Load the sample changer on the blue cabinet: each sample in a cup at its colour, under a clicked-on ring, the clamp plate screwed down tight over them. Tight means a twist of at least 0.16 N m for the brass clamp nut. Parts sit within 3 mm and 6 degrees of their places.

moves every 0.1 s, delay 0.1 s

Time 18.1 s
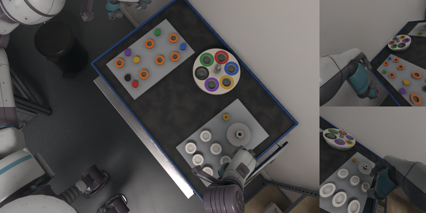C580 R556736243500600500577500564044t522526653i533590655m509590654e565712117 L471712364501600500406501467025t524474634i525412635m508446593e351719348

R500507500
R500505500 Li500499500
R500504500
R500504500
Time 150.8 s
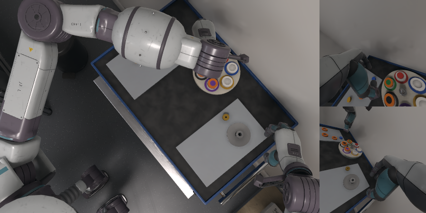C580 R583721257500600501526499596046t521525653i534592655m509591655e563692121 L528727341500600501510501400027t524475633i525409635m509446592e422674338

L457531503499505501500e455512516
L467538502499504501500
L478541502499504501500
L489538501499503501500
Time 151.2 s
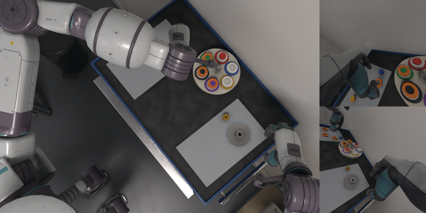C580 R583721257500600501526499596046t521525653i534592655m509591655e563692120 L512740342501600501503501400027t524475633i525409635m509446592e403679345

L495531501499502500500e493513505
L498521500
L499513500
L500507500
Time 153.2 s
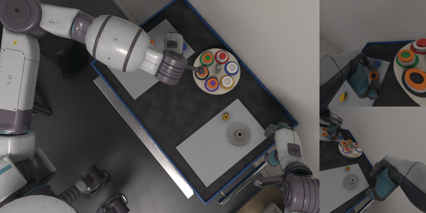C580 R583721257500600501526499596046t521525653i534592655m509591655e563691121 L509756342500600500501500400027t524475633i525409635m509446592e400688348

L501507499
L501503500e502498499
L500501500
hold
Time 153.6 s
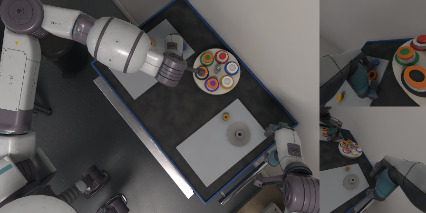C580 R583721257500600501526499596046t521525653i534592655m509591655e563691121 L509759343500600501501501400027t524475633i525409635m509446592e400689348

hold
Li500500501
hold
hold
L500502500
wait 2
L500501500
L500499500
hold
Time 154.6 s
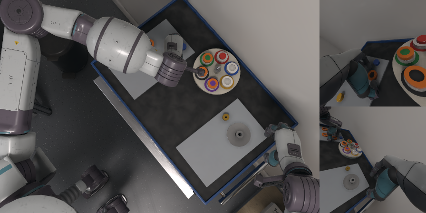C580 R583721257500600501526499596046t521525653i534592655m509591655e563692121 L509759342500600501500501400027t524475633i525409635m509446592e400689348

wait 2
Lt500496500i500504500
Lt500493500i501507500
Lt500490500i501510500
Lt500490500i502511500
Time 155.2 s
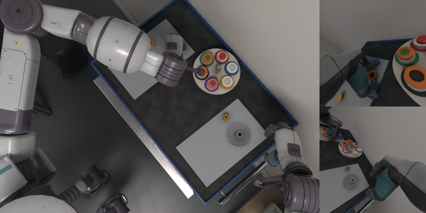C580 R583721257500600501526499596046t521525653i534592655m509591655e563692121 L509758342500600500501500400022t524472633i525412636m509446592e400689348

Lt500497500i500501499
L500500500t500498497i501506496m500500499
Lt501491495i502514493m500500496
Lt502484493i503519491
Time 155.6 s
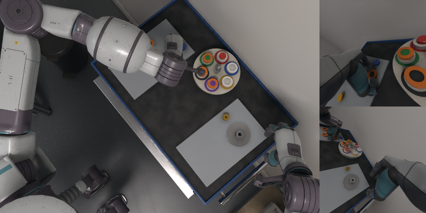C580 R583721257500600501526499596046t521525653i534592655m509591655e563692121 L509758342500600500500500400016t524468634i526416636m509446592e400689348

L500500500i503517493m500500496
L500500500t502481493i503520492m500500496
L500497500m500500496
L500492500i504520491m500500496
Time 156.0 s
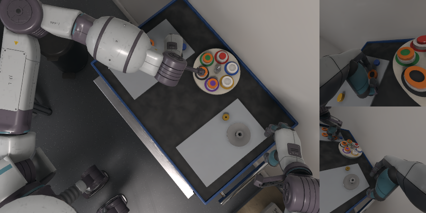C580 R583721257500600501526499596046t521525653i534592655m509591655e563692121 L509758342500600500500500400015t524467633i526418635m509446587e400689348

L502483500m500500496
L506472499500499500500e504486496
L516465498500497500500m500500496e517481492
L529464498500496501500e530481489
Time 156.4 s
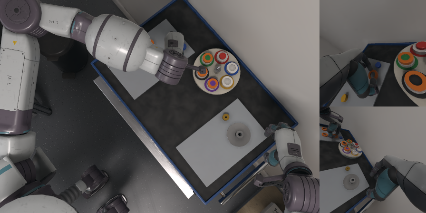C580 R583721257500600501526499596046t521525653i534592655m509591655e563692121 L510753342500600500500500400015t525467634i527419636m509445583e400686348

L540469497500495501500e542485486
L547475496500495500500t502481491m500499499e548487483
L550481496500494500500e549490481
L550483496501494500500e551492478
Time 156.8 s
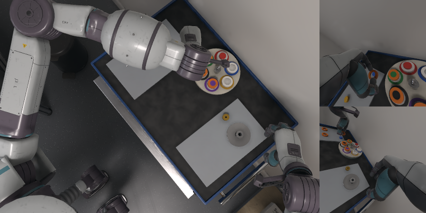C580 R583721257500600501526499596046t521525653i534592655m509591655e563691121 L522739341500600500507500400015t525467634i527419636m509445579e416679342

L549488496501495500500e550496477
L547495496501496499500e546501478
L538505497501497499500e537505482
L526515498501497499500e526508488
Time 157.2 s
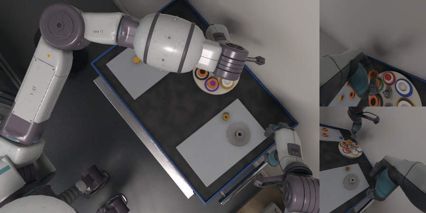C580 R583721257500600501526499596046t521525653i534592655m509591655e563691121 L545733340499600499515500401015t525467634i527419636m509445579e436678333

L514518500
L505513501
L501509501
L500506500
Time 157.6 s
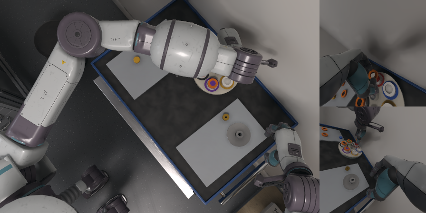C580 R583721257500600501526499596046t521525653i534592655m509591655e563691121 L553739339499600500518500402015t525467634i527419636m509445579e444681329

hold
L500502500
hold
hold
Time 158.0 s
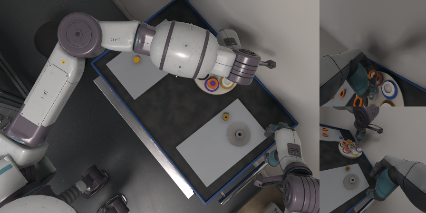C580 R583721257500600501526499596046t521525653i534592655m509591655e563691121 L553741339500600500518500402015t525467634i527419636m509445579e444682330

hold
hold
L500502500499500501500
L500504500498500502500
L500507500498500501500
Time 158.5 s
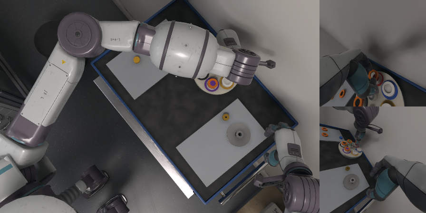C580 R583721257500600501526499596046t521525653i534592655m509591655e563691121 L553741339500600500518500402015t525467634i527419636m509445579e444682330

L500507500498500499500
L499506500499500498500
L498504500500500498500
L498504500501500496500
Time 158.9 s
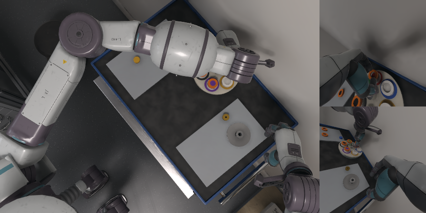C580 R583721257500600501526499596046t521525653i534592655m509591655e563691121 L553744339500600497518497402015t525467634i527419636m509445579e444684331

L498504500501500494500
L498505500501500494500
L499505500500500495500
L500503499500500497500
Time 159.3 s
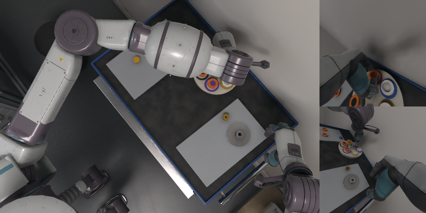C580 R583721257500600501526499596046t521525653i534592655m509591655e563691120 L552745339507600499518498402015t525467634i527419636m509445579e440685333

L500501500
hold
hold
L500506500e501498499
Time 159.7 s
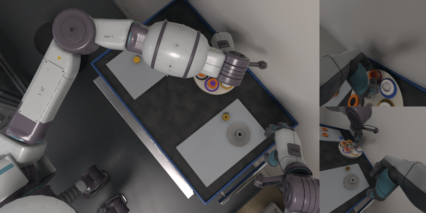C580 R583721257500600501526499596046t521525653i534592655m509591655e563691121 L552746339509600499518497402015t525467634i527419636m509445579e439686334

L500510500e501502500
L500512500e500504501
L500513501
L501510501
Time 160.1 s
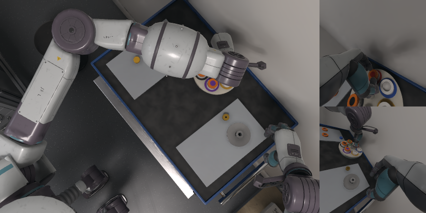C580 R583721257500600501526499596046t521525653i534592655m509591655e563692121 L552747339510600499518497402015t526467633i527418636m509445579e439685334

L501505501
L501499501
L500494501
L500494501
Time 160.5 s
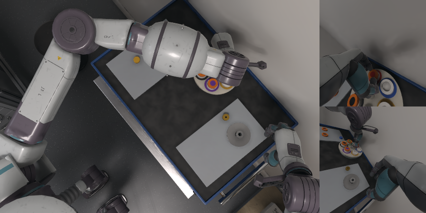C580 R583721257500600501526499596046t521525653i534592655m509591655e563692121 L552747339509600498518497402015t525467633i527419636m509445579e439685334

L500495501
L500498501
hold
hold
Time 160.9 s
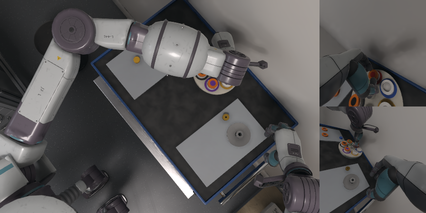C580 R583721257500600501526499596046t521525653i534592655m509591655e563691121 L552745339509600499517497402015t525467633i527419636m509445579e439685334

L500502501t501486495i502515493
L500505501t500495498i500506498
L500505501500501500500t500501500i500499500
L500502501500502500500
Lt500501500
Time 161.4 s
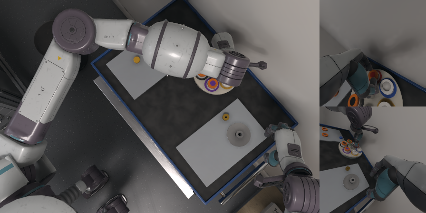C580 R583721257500600501526499596046t521525653i534592655m509591655e563691121 L552746339509600499517497401015t525467634i526418636m509445579e439685334

L500499500t500502500i500499500
L500498500t500504501i500497500
L500496500t500507500i499492499m500501504
L500493500t500505499m500501508
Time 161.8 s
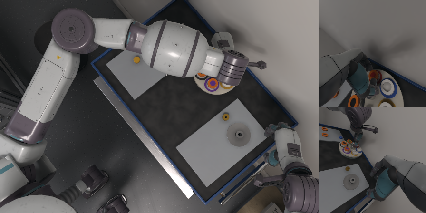C580 R583721257500600501526499596046t521525653i534592655m509591655e563691121 L552746339509600499516497401019t525470634i527416636m509445579e438685334

L500489500t499501499i498496499m500502509
L498480501500502501500m500500508e496488498
L495472502500504501500m500500506e492484499
L487472505501506501500m500499504e482485504
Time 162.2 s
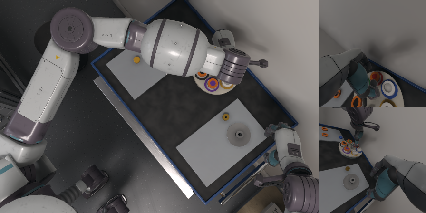C580 R583721257500600501526499596046t521525653i534592655m509591655e563692121 L552741339509600499515497401025t524474633i525410635m509446588e438683334

L477482508501508502500e474491510
L467498513501511502500e462498517
L461512516500513503500m500500501e453505521
L457522518500514503500e449511522
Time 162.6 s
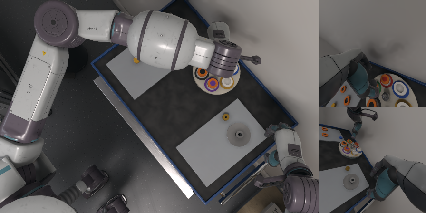C580 R583721257500600501526499596046t521525653i534592655m509591655e563691120 L543733342507600499503499400025t524473633i525410635m509446592e427679337

L458523517501514503500e450511519
L462524514501513503500
L467523512500511503500
L474523510500508502500
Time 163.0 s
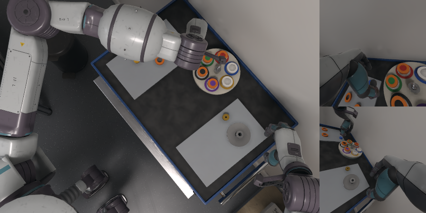C580 R583721257500600501526499596046t521525653i534592655m509591655e563691121 L526743349502600500484500401025t524473633i525410635m509446593e407683345

L482520508500505501500
L490515504500503501500
L496509502
L499506500
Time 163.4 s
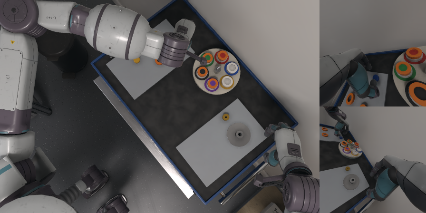C580 R583721257500600501526499596046t521525653i534592655m509591655e563692120 L518751352500600500475500403025t524473633i525410635m509446593e397688348

L500504500
L500502500
hold
hold
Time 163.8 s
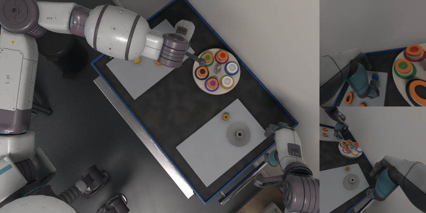C580 R583721257500600501526499596046t521525653i534592655m509591655e563691120 L517753352500600500475500403025t524473633i525410635m509446593e397689349

hold
L500504500t500497500i500503500e499499500
L500509500t500498500i500502500
L501512500t500493498i501507498m500500497
L501512500t500498500i500502500m499500500
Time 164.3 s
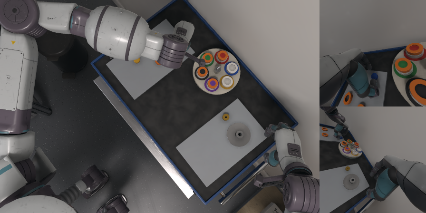C580 R583721257500600501526499596046t521525653i534592655m509591655e563691121 L517755352500600500475500403022t524471633i525412635m509446593e397689349

L500509500t500497499i500504499m500500499
L500505500t501494499i501507498m500500497
L500502500t500503501i500499501m500500501
Lt500503501
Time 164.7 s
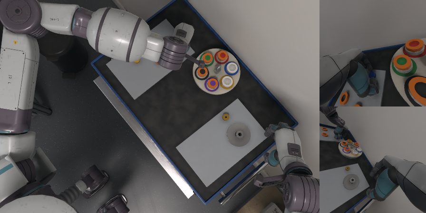C580 R583721257500600501526499596046t521525653i534592655m509591655e563691121 L518758352500600500475500403013t525465632i526419633m509446590e398691349

hold
hold
Lt500499500i500502500
Lt500495500i501506500
Lt500492500i501509500
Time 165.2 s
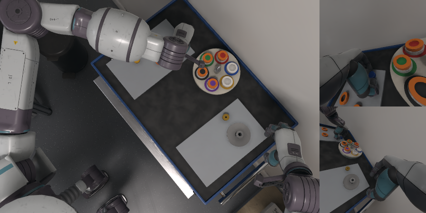C580 R583721257500600501526499596046t521525653i534592655m509591655e563691121 L518758352500600500475500403018t524469633i525415635m508446593e398691349

Lt500490500i501510500
Lt500492500i500505500
Lt500503499i500502498
Lt501498496i502508495m500500497
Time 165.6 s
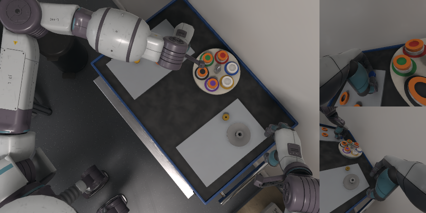C580 R583721257500600501526499596046t521525653i534592655m509591655e563691121 L518758352500600500475500403008t524462634i526422637m508446593e398691349

Lt502492495i503513493m500501496
Lt501488495
Lt501486495i502514494m500500496
L500498500m501500496
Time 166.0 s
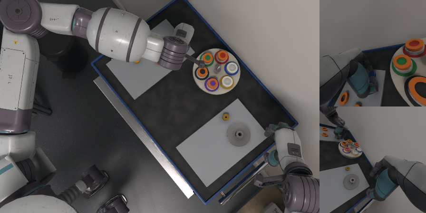C580 R583721257500600501526499596046t521525653i534592655m509591655e563691121 L518758352500600500475500403007t525463632i527424635m508447589e398691349

L500493500t501486495i502515494m501500496
L501485499m500500496e500491498
L507474496500499499500e505486496
L515465492500498500500i503514492m500500496e515481493
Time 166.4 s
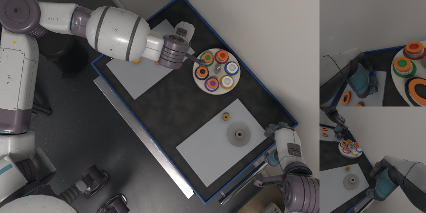C580 R583721257500600501526499596046t521525653i534592655m509591655e563691121 L518754352500600500475500403007t524463633i526425636m509446584e398690349

L527464484499497500500e531482490
L539467479500496500500m500499497e544482486
L546473475500495500500e552483482
L548478474500494501500e555484478
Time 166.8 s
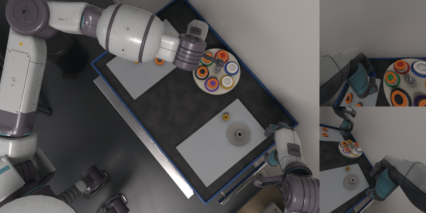C580 R583721257500600501526499596046t521525653i534592655m509591655e563691121 L530740345501600499480500402008t524463633i527425636m509446580e409683345

L549480473501494500500m500499499e556489476
L549484473501495500500e554492474
L546494475500496500500e550496474
L541505478500496500500e544501476
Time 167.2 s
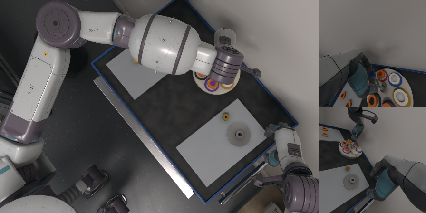C580 R583721257500600501526499596046t521525653i534592655m509591655e563691121 L550733335500600499488499401008t524463633i527425636m509444579e432678335

L529518485501497499500e531509485
L517524491501498499500e519511492
L506522497
L501514499
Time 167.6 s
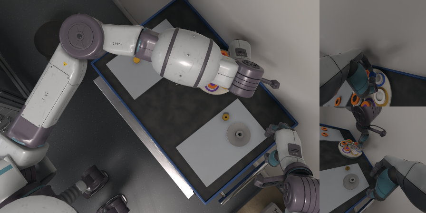C580 R583722257500600501526499596046t521525653i534592655m509591655e563692121 L561740329500600500492500400008t524463633i527425636m509444579e446680328

L500507500
L500504500
L500502500
L500502500
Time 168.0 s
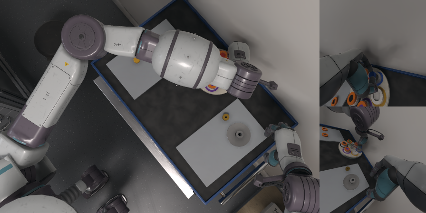C580 R583721257500600501526499596046t521525653i534592655m509591655e563692121 L561743329500600500491500400008t524463633i527425636m509444579e447682328

hold
hold
hold
L500502499499500496500
L500505499499500492500
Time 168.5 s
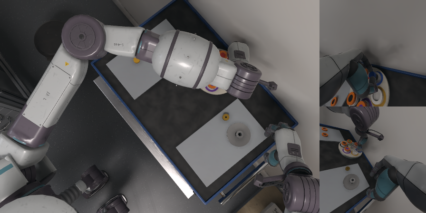C580 R583721257500600501526499596046t521525653i534592655m509591655e563692121 L561743329500600500491500400008t524463633i527425636m509444579e447682328

L499508501499500491500
L499508501499500493500
L500506500
L500504500
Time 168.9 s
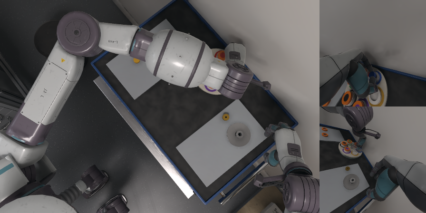C580 R583721257500600501526499596046t521525653i534592655m509591655e563692121 L562745329510599499492500400008t524463633i527425636m509444579e442685332

L500502500
L498501500
L498500500500500503500
L499500500500500506500
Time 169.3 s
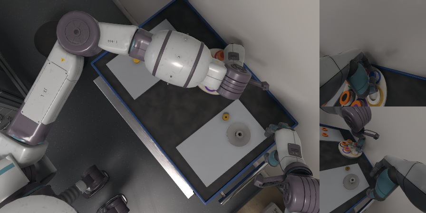C580 R583721257500600501526499596046t521525653i534592655m509591655e563692121 L562747329512599498491499400008t524463633i527425636m509444579e442686333

L502501499501500509500t503486495
L503502500501500510500e518494487
L502501500501500507500
hold
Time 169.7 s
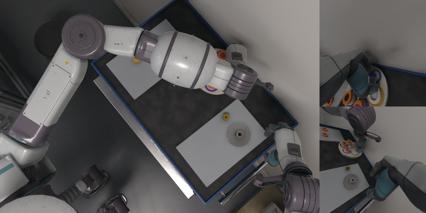C580 R583721257500600501526499596046t521525653i534592655m509591655e563691121 L561747329501600499492499400008t525463633i527425635m509444579e447684329

L499501500500500501500
hold
hold
hold
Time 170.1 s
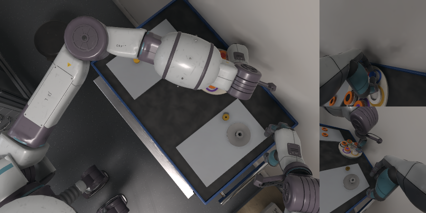C580 R583721257500600501526499596046t521525653i534592655m509591655e563691121 L561747329498600499492499400008t525463633i527425635m509444579e448684328

hold
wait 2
L500501500500501500500t501493497i501508496
L500501500500502500500t500499500i500501500
L500500500t500501500i500499500
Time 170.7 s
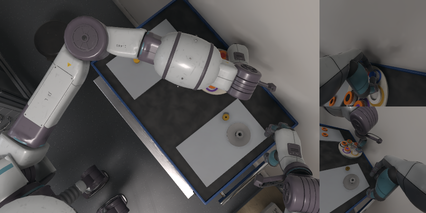C580 R583721257500600501526499596046t521525653i534592655m509591655e563691120 L561747329498600499491499400009t525464633i527425635m509444579e448684328

hold
L500499500t500501500i500499500
L500497500t500502500i500499500
L500492500t500506500i500494500m500500501
